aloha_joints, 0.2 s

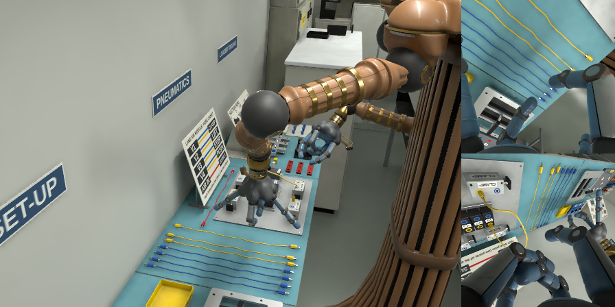R joints 1 -45 12 146 52 -75 -60, 336 -135 294, 47 60 -64, 41 50 76, 0, tips 0 23 143, 30 0 179, 0 -22 106, -30 0 179. L joints 47 86 -133 122 -119 56 -11, 471 217 198, -1 -1 -100, -10 -100 1, 34, tips 0 38 169, 146 0 157, 0 -16 163, -146 0 157. Torso joints 654. Base. Camera 252 1447 1071, 22 -87 -44, -97 -26 2
[0.829, 1.506, -2.323, 2.121, -2.077, 0.982, -0.197, 0.18, 0.000, 0.038, 0.169, 0.146, 0.000, 0.157, 0.000, -0.016, 0.163, -0.146, 0.000, 0.157, 0.011, -0.784, 0.209, 2.541, 0.901, -1.310, -1.051, 0.00, 0.000, 0.023, 0.143, 0.030, 0.000, 0.179, 0.000, -0.022, 0.106, -0.030, 0.000, 0.179, 0.654, 0.000, 0.000, 0.000]

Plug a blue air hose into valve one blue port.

[0.815, 1.424, -2.381, 2.022, -2.145, 0.948, -0.207, 0.12, 0.000, 0.025, 0.163, 0.146, 0.000, 0.157, 0.000, -0.015, 0.163, -0.146, 0.000, 0.157, 0.027, -0.768, 0.017, 2.550, 0.700, -1.248, -0.947, 0.00, 0.000, 0.037, 0.119, 0.030, 0.000, 0.179, 0.000, -0.025, 0.110, -0.029, 0.001, 0.179, 0.655, 0.000, 0.000, 0.000]
